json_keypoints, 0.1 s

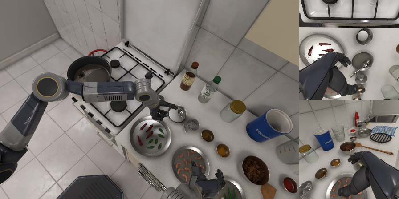R 558 -331 143, 66 25 -71, 35 -94 0, 84, tips 15 -3 125, 24 96 125, 6 96 125, -10 40 66, -22 39 59. L 676 -68 116, 57 -69 -44, 28 -33 90, 63, tips 15 -8 124, 24 -86 125, 6 -86 125, -10 -40 66, -22 -39 59. Camera 322 -173 815, 42 27 -87, 65 -76 8
{"right": {"points": [478.3, -360.1, 227.7, 539.5, -282.0, 142.5, 575.7, -379.4, 142.6], "thumb": [15.4, -2.9, 124.5], "index": [23.9, 95.8, 125.2], "middle": [6.3, 96.1, 125.0], "ring": [-9.7, 39.9, 65.8], "little": [-21.5, 39.2, 59.2]}, "left": {"points": [607.4, 14.9, 168.7, 688.0, -82.1, 153.5, 664.6, -54.4, 79.0], "thumb": [15.0, -8.1, 124.2], "index": [23.7, -85.7, 125.1], "middle": [6.1, -86.0, 125.2], "ring": [-10.2, -40.4, 66.0], "little": [-21.6, -38.7, 59.4]}}

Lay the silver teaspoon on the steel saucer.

{"right": {"points": [478.9, -360.6, 227.4, 540.0, -282.4, 142.1, 576.2, -380.0, 142.2], "thumb": [15.5, -3.4, 124.5], "index": [23.9, 96.0, 125.2], "middle": [6.3, 96.3, 125.0], "ring": [-9.7, 39.9, 65.9], "little": [-21.3, 39.2, 59.2]}, "left": {"points": [607.1, 18.5, 169.4, 688.1, -78.3, 154.4, 664.4, -50.4, 79.3], "thumb": [15.1, -7.9, 124.3], "index": [23.7, -86.3, 125.1], "middle": [6.2, -86.7, 125.2], "ring": [-10.3, -40.4, 66.2], "little": [-20.8, -38.8, 58.7]}}
